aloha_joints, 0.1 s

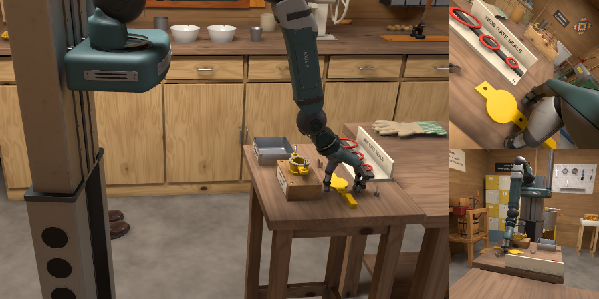R joints -9 77 89 -24 0, 623 100 15, 0 0 -100, 99 15 0, 69, tips 15 6 125, 21 88 125, 4 91 125. Torso joints 857. Base. Camera 309 -1074 667, -1 91 -42, 100 2 3
[-0.150, 1.348, 1.559, -0.411, 0.001, 0.72, 0.015, 0.006, 0.125, 0.021, 0.088, 0.125, 0.004, 0.091, 0.125, 0.857, 0.000, 0.000, 0.000]

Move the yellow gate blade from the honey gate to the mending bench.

[-0.150, 1.346, 1.561, -0.409, 0.001, 0.77, 0.015, 0.003, 0.125, 0.021, 0.091, 0.125, 0.004, 0.091, 0.125, 0.857, 0.000, 0.000, 0.000]
